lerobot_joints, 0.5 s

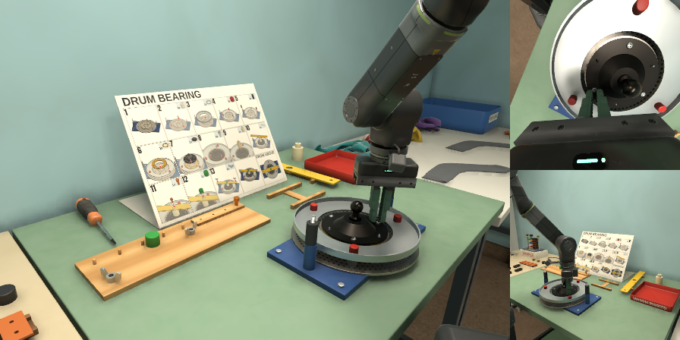R joints 53 34 105 0 41 26, 248 -362 903, 0 -1 -100, 98 19 0, 8. Torso joints 464. Base. Camera 320 348 1239, 24 -91 -34, -96 -27 2
{"j1.pos": 53.2, "j2.pos": 33.9, "j3.pos": 104.6, "j4.pos": -0.3, "j5.pos": 41.1, "j6.pos": 25.8, "grip.pos": 7, "t1.pos": 464.4, "forward.pos": 0.0, "left.pos": 0.0, "turn_left.pos": 0.0}

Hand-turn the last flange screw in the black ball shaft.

{"j1.pos": 53.5, "j2.pos": 33.7, "j3.pos": 105.4, "j4.pos": -0.4, "j5.pos": 41.0, "j6.pos": 82.2, "grip.pos": 0, "t1.pos": 464.3, "forward.pos": 0.1, "left.pos": 0.0, "turn_left.pos": 0.0}
